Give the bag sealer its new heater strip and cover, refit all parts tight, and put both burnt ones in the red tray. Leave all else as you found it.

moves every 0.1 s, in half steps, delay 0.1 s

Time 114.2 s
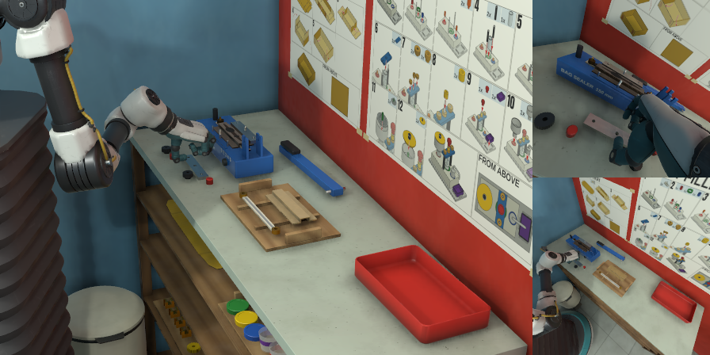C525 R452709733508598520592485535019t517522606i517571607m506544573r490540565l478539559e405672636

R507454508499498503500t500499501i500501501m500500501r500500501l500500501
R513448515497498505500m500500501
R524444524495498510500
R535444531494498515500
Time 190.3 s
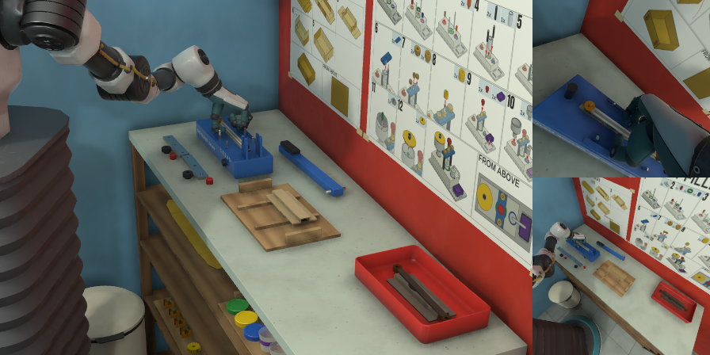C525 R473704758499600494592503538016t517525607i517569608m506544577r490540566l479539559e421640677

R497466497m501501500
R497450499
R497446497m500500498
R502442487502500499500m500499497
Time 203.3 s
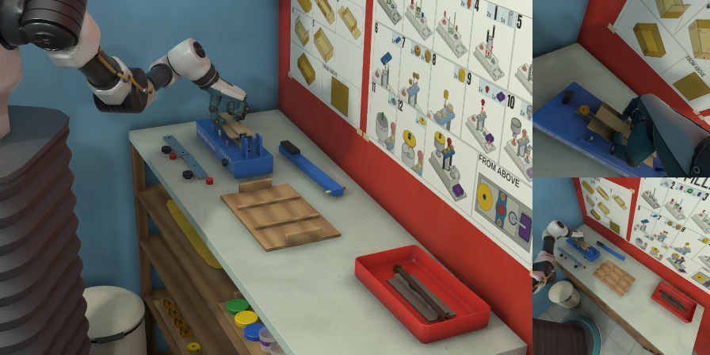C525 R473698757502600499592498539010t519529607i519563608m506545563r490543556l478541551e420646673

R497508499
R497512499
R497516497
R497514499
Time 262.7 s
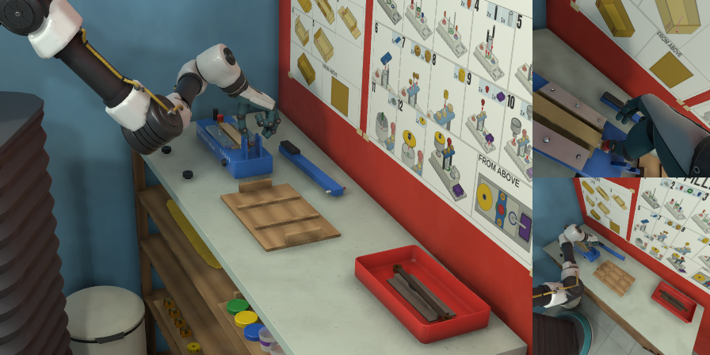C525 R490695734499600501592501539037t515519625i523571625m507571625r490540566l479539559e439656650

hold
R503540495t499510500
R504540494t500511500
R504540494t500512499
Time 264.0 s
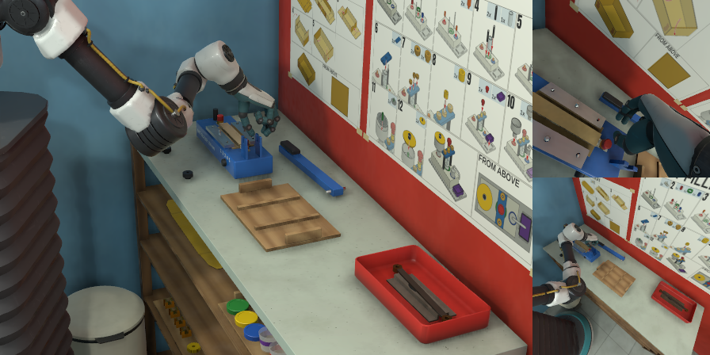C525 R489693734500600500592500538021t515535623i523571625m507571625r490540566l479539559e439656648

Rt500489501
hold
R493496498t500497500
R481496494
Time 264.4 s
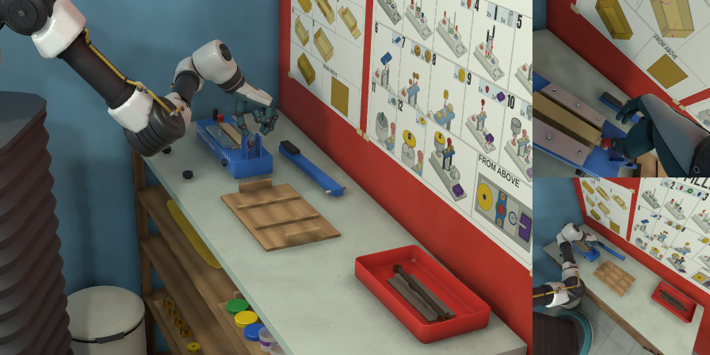C525 R488692734500600500592500538032t515524624i523571625m507571625r490540566l479539559e439656648

R470500491
R467506490500502500500
R474512492
R485516494
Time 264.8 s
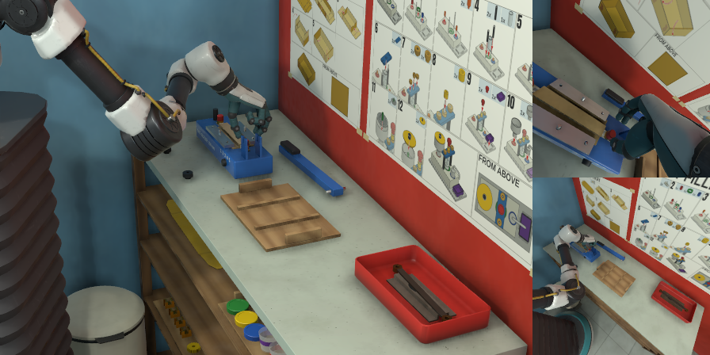C525 R484694732500600500593499537032t515523624i523571625m507571625r490540566l479539559e437658646

R493520498
R498522501
R498518501
hold
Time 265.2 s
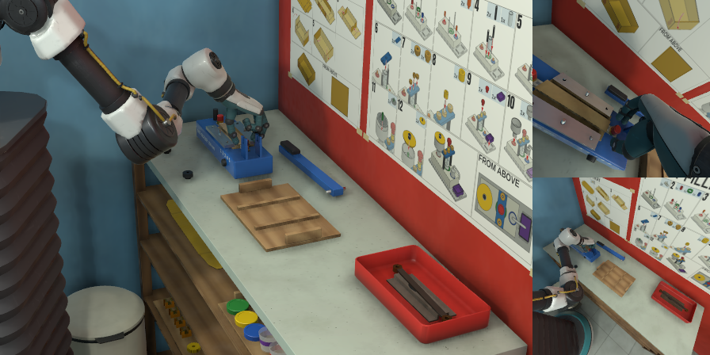C525 R483698732500600500593500537032t515523624i523571625m507571625r490540566l479539559e435659646

hold
hold
Rt500505500i500496500m500495500
hold
Ri500496500m500495500
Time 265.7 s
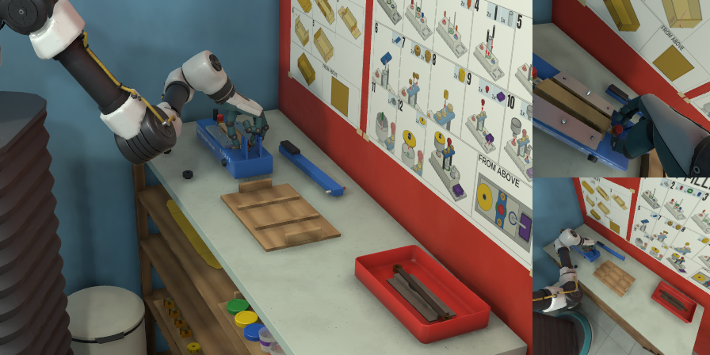C525 R483698732500600500593500537025t515527624i523568625m507567625r490540566l479539559e435659646

Rt500504500i500496500m500495500
Ri500496500m500495500
Rt500503500i500496500m500495500
Rt500503500i500495500m500495500
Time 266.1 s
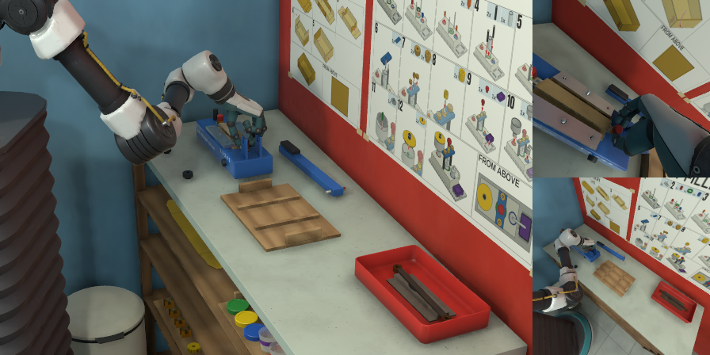C525 R483698732500600500593500537016t515531624i523563625m507561625r490540566l479539559e435659646

Rt500504500i500495500m500495500
Rt500504500i500495500m500495500
Rt500499500i500495500m499500500
Rt501504498i500499499m499498498r500500499
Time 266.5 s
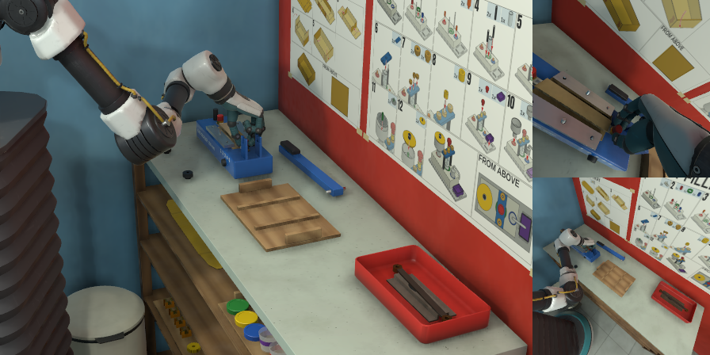C525 R483698732500600500593500537011t515532625i524559626m507558626r490540566l479539559e435659646

R497498499t501509497i499498498m499496497r500500497l500500498
Rt501507499i499499499m500497499
Ri499498499r500500497l500500497
Rr500500497
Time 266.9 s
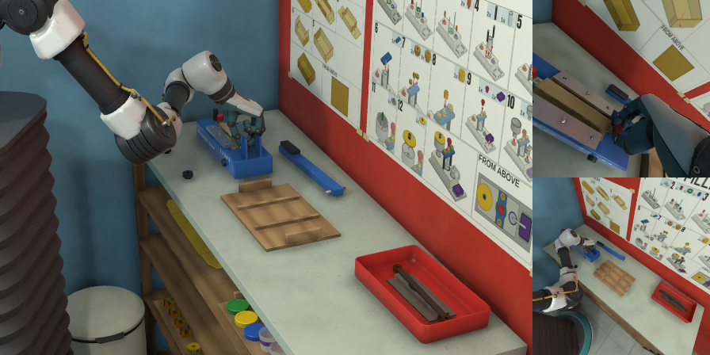C525 R483698732500600500593500538010t515533624i523559625m506558625r490540563l479539557e435659645

Ri500497499r500500497l501501498
Rt500505498r500500497l501501498
hold
R498494501t500506498m500497499r500501498l500500498
R498490501i499496499l500501498
R498488501
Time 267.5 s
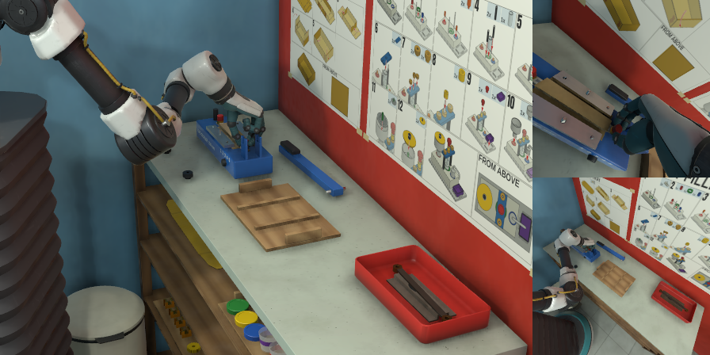C525 R483698732500600500593500537010t515533624i524559625m506557625r490540559l479540554e435659645

Rt501507498m500496498r499501499
Rl500500499
Rt501508498i499496499r500501498
hold
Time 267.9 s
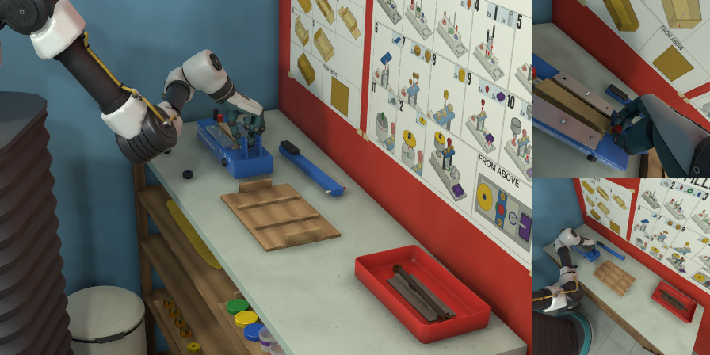C525 R483698732500600500593500537010t515533624i524559625m506557625r490541558l478541552e435659645

R497488499t501506498i499497499m500497499
R497478499t500502500i500499500m500499500r500500501
R494466502500498500500t500499500i500501500m500501500
R478466509500490500500t500496500i500503500m500504500
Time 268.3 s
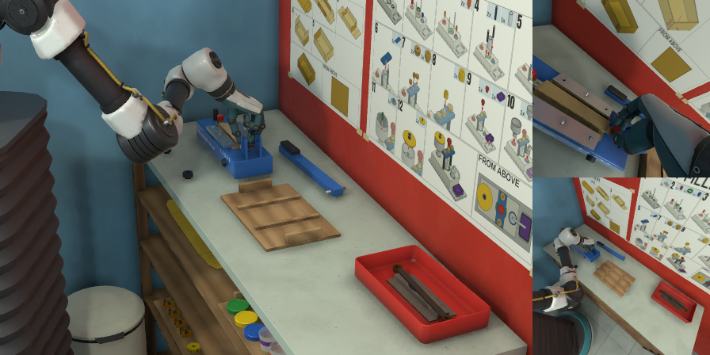C525 R483695732501600500593499538008t515534624i524559625m506557625r490542558l478541552e436658645

R457476518500482500500t500487500i500512500m500515500r500500502l500499502
R430488531500474500500i500512500m500514500l501497503
R410494542498470501500r500497504l500499505
R398498548498466501500r500497504
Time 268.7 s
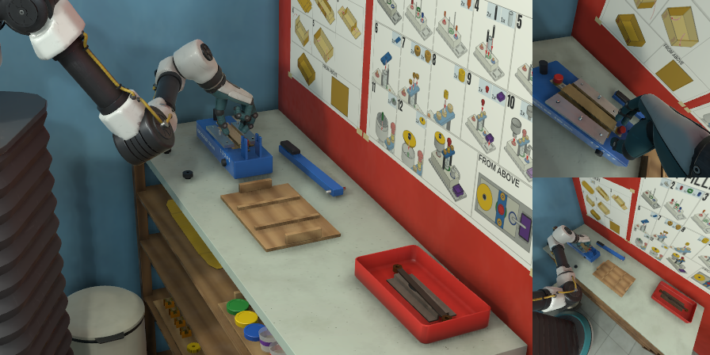C525 R472692737500600500586499551034t514522624i524571625m506571625r490541560l479539555e430662648

R393498552500464500500l500500502
R392498550500464500500r500500502l500500502
R398496548500464500500
R407502543500468500500r500501501l500500502
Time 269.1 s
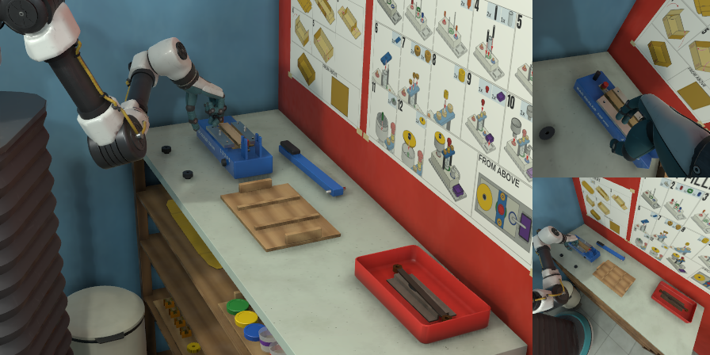C525 R453692747501600500572500569036t514521624i524572625m506572625r490539564l478539558e415668655

R420508539500470500500r500501501
R431524533501474502500r500501501l501500501
R438538529501474502500r500501501
R441550525501474502500
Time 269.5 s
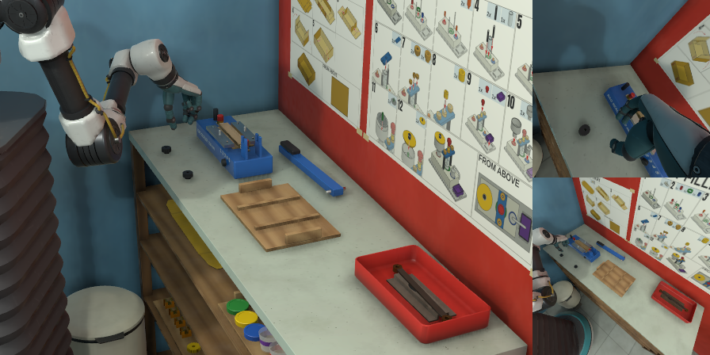C525 R439696753500600500559500581036t514521624i524572625m506572625r490540565l479539560e404670660

R447554524500474500500r500500501
R461552517502482499500
R476544510502490499500
R489526504
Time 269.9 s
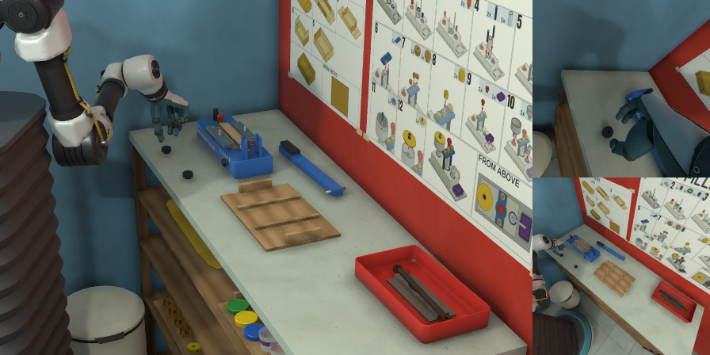C525 R432706757500600500548500588036t514521624i524572625m506572625r490540566l479539560e398670660

R494510500500498500500
hold
R499496498
hold
hold
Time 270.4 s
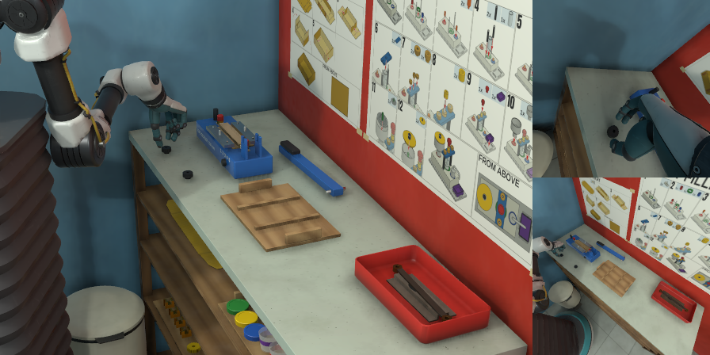C525 R431708757500600500547500588036t514521624i524572625m506572625r490540566l479539560e398671660

R499508498
R501520497
R501528497
R499526498
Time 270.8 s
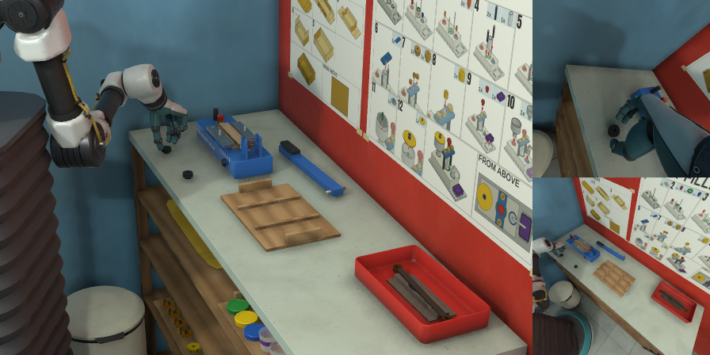C525 R432711757500600500547500588036t514521624i524572625m506572625r490540566l479539560e398671659

R497518499
hold
hold
hold
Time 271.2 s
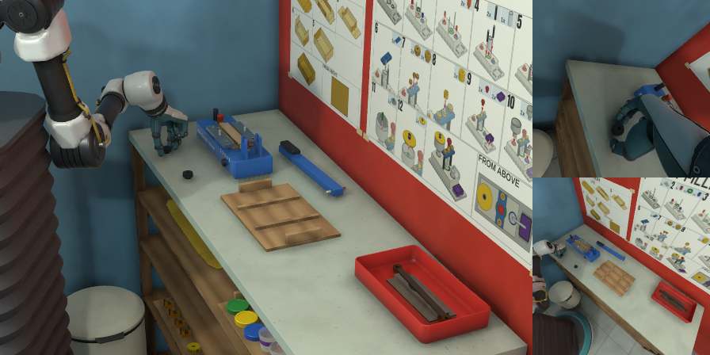C525 R432714757500600500547500588036t514521624i524572625m506572625r490540566l479539560e398671659

Rt501504500i500495500m500495500
hold
Rt500504500i500495500m500495500
Rt500503500i500495500m500495500
Rt500503500i500495500m500495500
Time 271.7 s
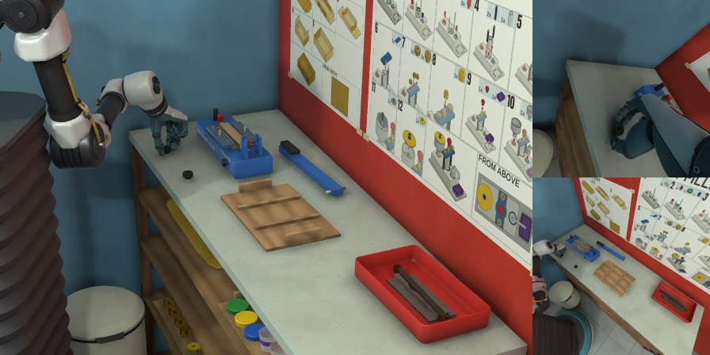C525 R432713757500600500547500588025t515526624i524566626m506566625r490540566l479539560e398671659

Rt500503500i500494500m500495500
Rt500504500i500494500m500495500
Rt500499500i500499500m500495500
Rm500495500
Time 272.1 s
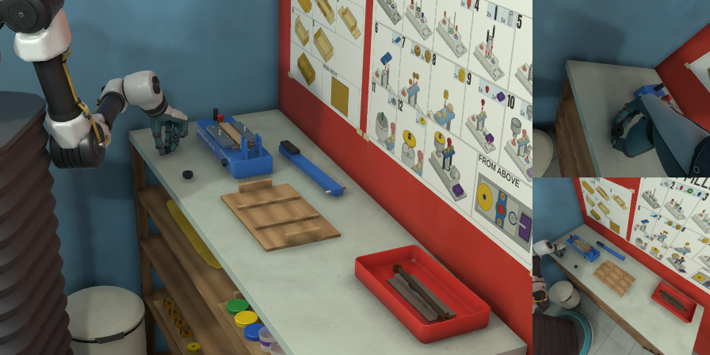C525 R432713757500600500547500588019t515527624i524561626m506560626r490540566l479539560e398671659

Rt501505499i499496499m500499499
Rt501512497i499493498m500498498r500501498l500500498
Rt501511498i499494499r500500497
Rt501511498m500497499l501500497
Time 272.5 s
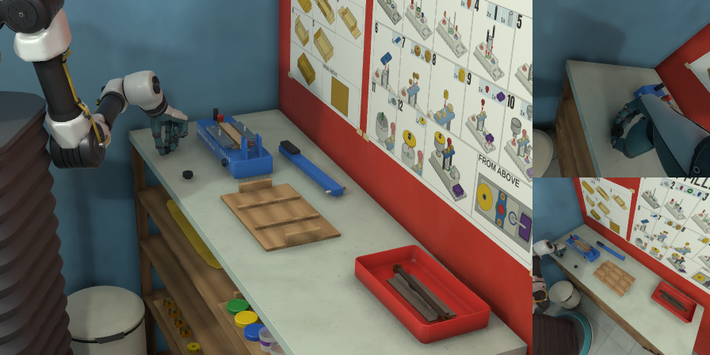C525 R432713757500600500547500588017t515528624i524561626m507559625r490540564l479539558e398671659

Rt501511498i499493498r500500497
Rm499496498r500500497l501500498
Rm499495498l500500498
Rt502511497r499500497l500500498
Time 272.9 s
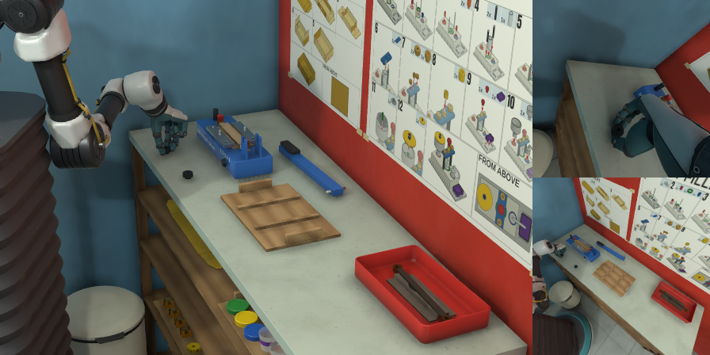C525 R432713757500600500547500588016t514528624i524560626m506559625r491540561l479539555e398671659

Rt502512497l500500498
R497486499i498492497r500501497l500501498
R500468500l500501498
R502446499t502513497r500501498l500501498
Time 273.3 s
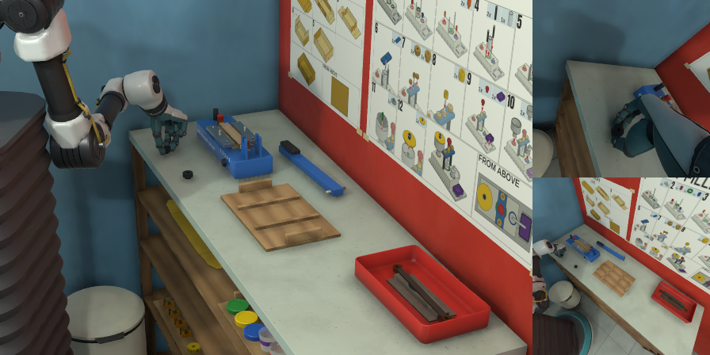C525 R432711757500600500547500588016t514528624i524560626m506559625r490541558l479540553e398671659

R506434500500504500500r499501499
R510426499501508502500l500501499
R519420500500512500500i499491497r500501499
R529426499500512500500t502514496r500502499
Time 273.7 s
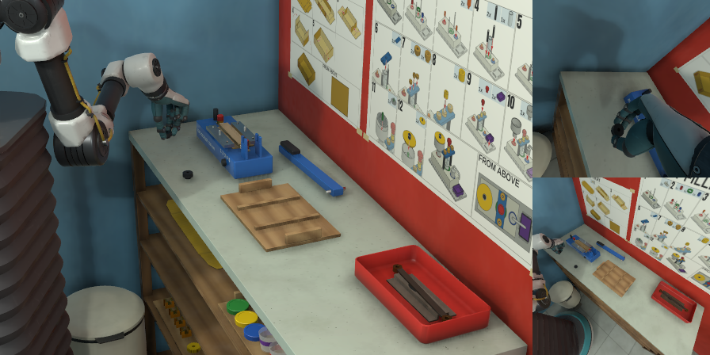C525 R434699757500600500551500586016t514528624i524560626m506559625r490541557l478541551e400670661

R542438499500514500500
R556460499500514500500
R573476499500514500500t502514496m500495498
R590492498499514498500
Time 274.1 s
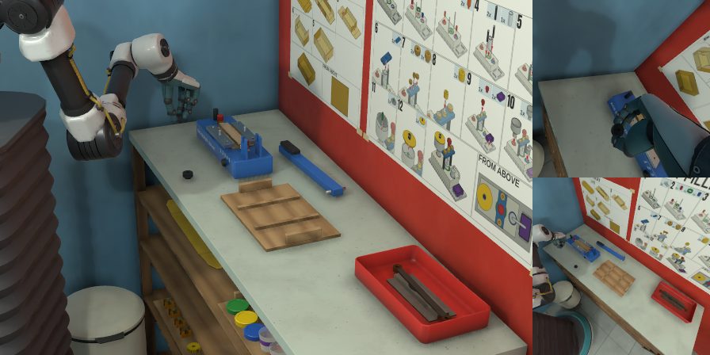C525 R444691757500600500558500581016t514529624i524560626m506559625r490543556l478542551e409667664

R605494500499518498500
R615496498499520498500
R620496499500520500500
R615496496500518500500
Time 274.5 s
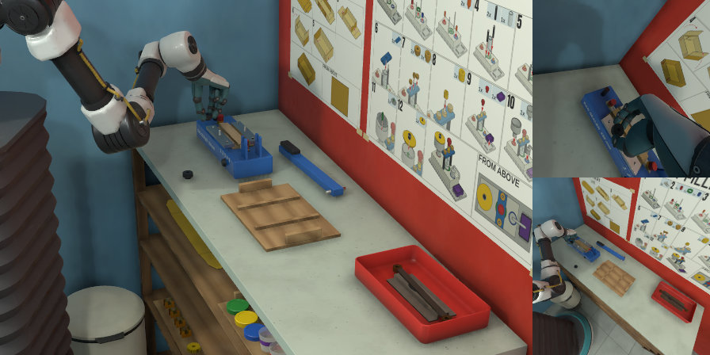C525 R465691757500600500567500574016t514528624i524560626m506559625r490543556l478542551e423661665

R604494498502518499500
R579500497501514497500
R546512498501510497500
R518518498
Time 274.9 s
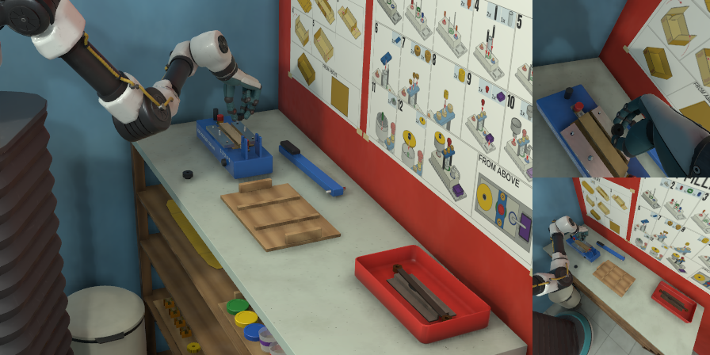C525 R481692757500600500574500567016t514529624i524560626m506559625r490543556l478542551e430656667

hold
hold
Rt503514496i498490497
hold
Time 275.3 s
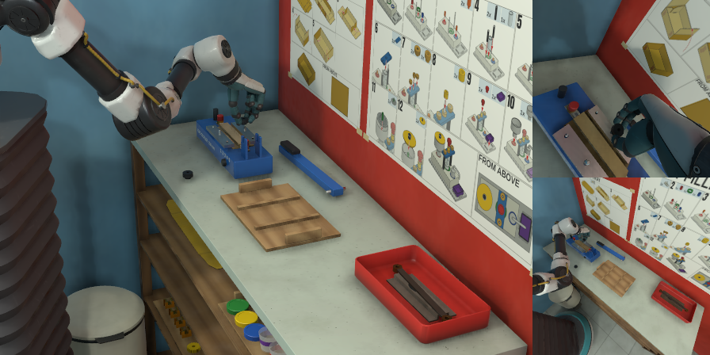C525 R482693757501600500574499567016t515529624i525560626m506559625r490543556l478542551e430656667

R497498499
R499500498499500503500
R502502499497500505500
R504506499
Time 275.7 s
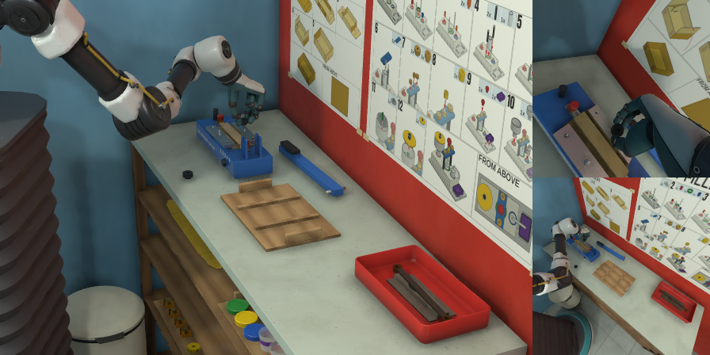C525 R482694757499600499574501567016t515529624i525560626m506559625r490543556l478542551e430656668

R502508499
R499512498
R497510499
hold
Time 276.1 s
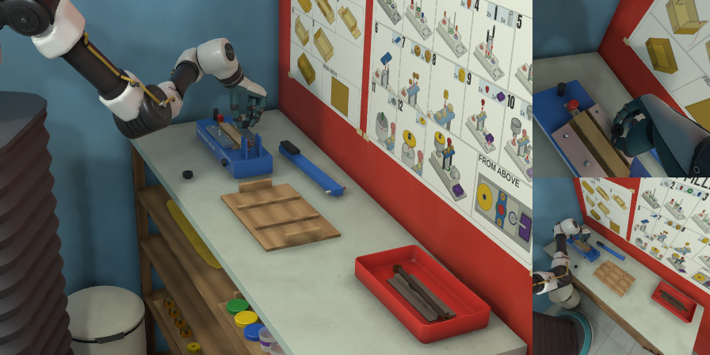C525 R483697757498600499574502567016t515529624i525560626m506559625r490543556l478542551e430656668

R497500497
hold
Rt502514496i497489496m500496498
hold
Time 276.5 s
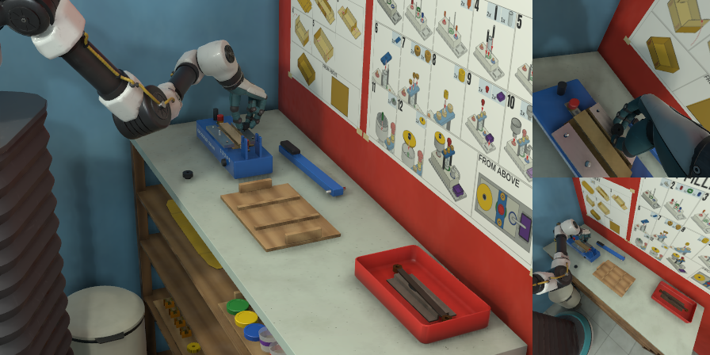C525 R483697757498600499574502567016t515529624i524561626m506559625r490543556l478542551e430656668

hold
Rt501510497i498491497m500497499
Rt500504499i500497499m500499499
Rt500499500i500501500m500501500
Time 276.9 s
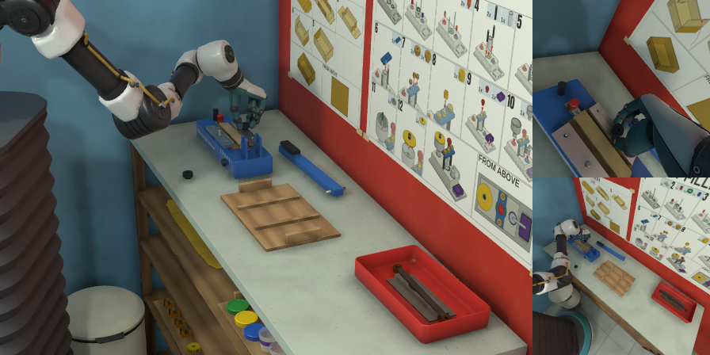C525 R483697757498600499574502567017t515528624i524561626m506559625r490543556l478542551e430656668

Rt500497500i500503500m500503500
Rt500495500i500504500m500505500
Rt500492500i500510499m500511500r500498503l500499501
Rt500497500i500508499m500509500r500498506l501498505
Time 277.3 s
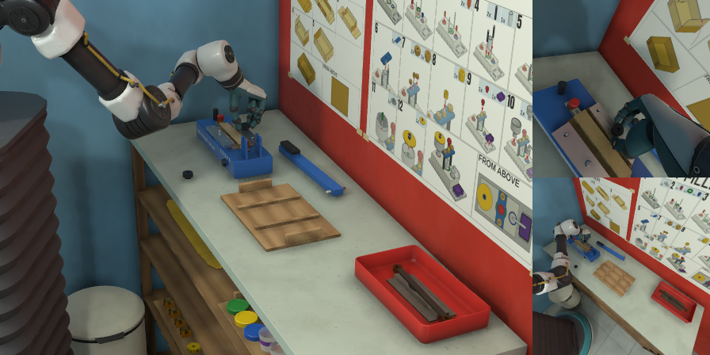C525 R483697756498600499574502567028t515523624i524567626m506566625r490542557l478541551e430656668

Ri500504499m500505500r500500505l500499504
Rr500500503l500499502
Rt500501500i500499500r500500502l500500502
Rr500500502
R497496499r500500502
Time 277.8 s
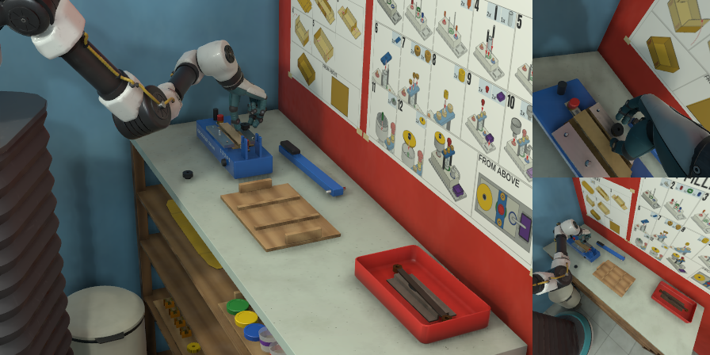C525 R483697757498600499574502567033t515523624i524571625m506571625r490541563l478540557e430656668

Rr500500502l500500502
hold
R502496493t500505500i499498500m500498500r500499502l501499502
R510496484502500499500t502521495i499490498m500490497r500499499l501500500
R515496476501500497500t501508499i500497500m500496499r500499501l501500501
R519496473503500497500t502523492i499489497m499489496r500500498l500500499
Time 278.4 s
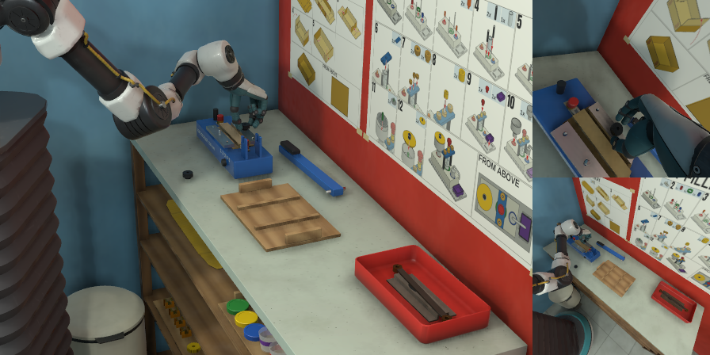C525 R484697755498600499574502567019t516531623i523565624m506565624r490540565l479539559e432656666

R517496486t502526489i498487496m499489496r500500497l500500497
R508496510t499490503i500503501m500504502r500500501l500500501
R490496535t498479507m501509504r500500502l500500502
R471496547r500500502l500500502
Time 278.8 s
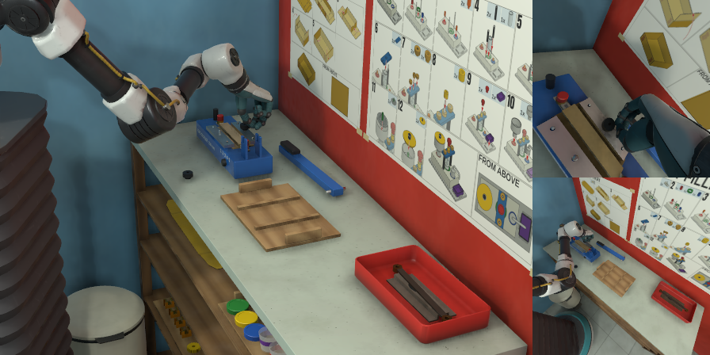C525 R487697754500600501574500567006t516540621i523562624m506562623r490540564l479539558e432655666

R455498542t501489502r500500501
R447498530t507495501
R454498508t511502500
R477498480t504503500
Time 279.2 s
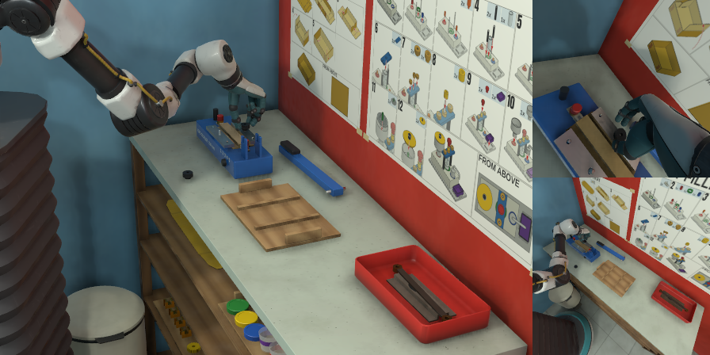C525 R480697761500600500574500567028t514523625i523567625m506567625r490540566l478539559e426657671

R502498460t500503500
R526496450
R539498452
R543498465t499501500m499493498
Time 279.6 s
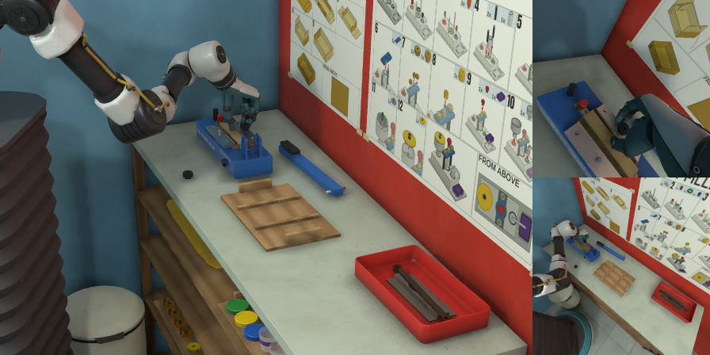C525 R481697755500600501574499567029t516526625i524569626m507572626r490540566l478539559e431658663

R535498491i499495499
R519496519i500495499m500499500
R497496541i500499500
R474496548
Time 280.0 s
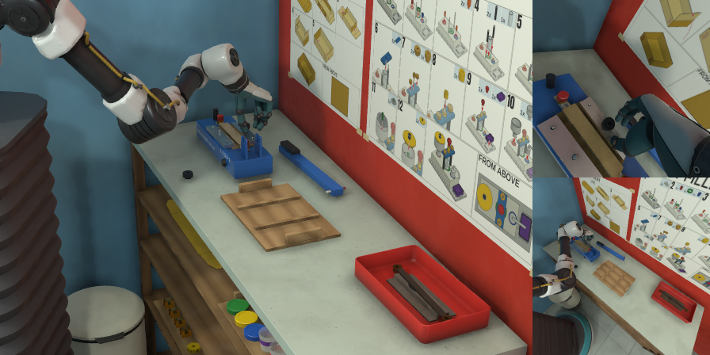C525 R487697754499600501574500567024t515527625i524566625m506566625r490540566l478539559e432655667

R459496541499500498500m500501500
R450496527t506503500
R458496505t509508499
R474498477
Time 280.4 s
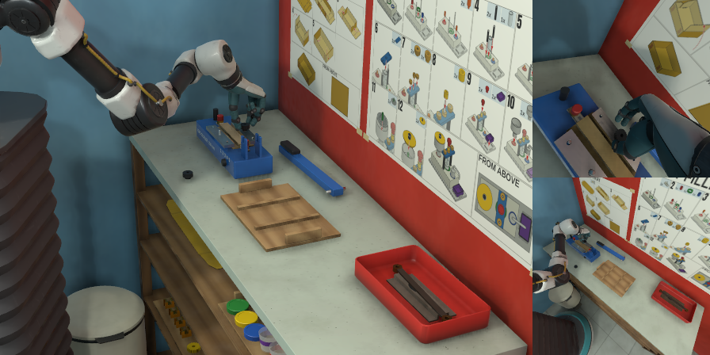C525 R480697761500600500574500567026t514525625i524567625m506567625r490540566l478539559e426657671

R498498456t500501500
R521496449
R539498452m499496499
R546498466m499491498
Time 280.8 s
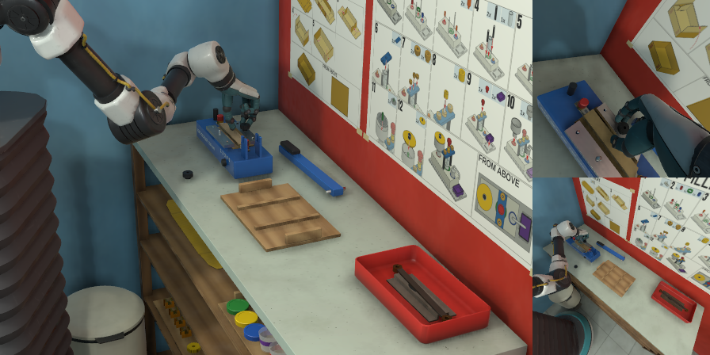C525 R480697755500600501574499567029t516527624i524570626m507573627r490540566l478539559e430658663

R539498490m499494499
R521496520i499494499m500499500
R497496543i500499500
R474498550m500502500
